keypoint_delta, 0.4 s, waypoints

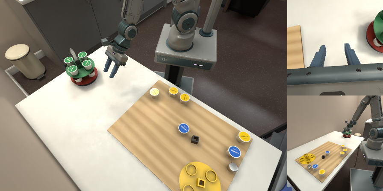R -191 583 519, -49 77 -42, -65 0 76, 43. Base. Camera 743, -2 84 54, 100 3 0

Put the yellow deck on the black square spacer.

R594520394521500492509500479
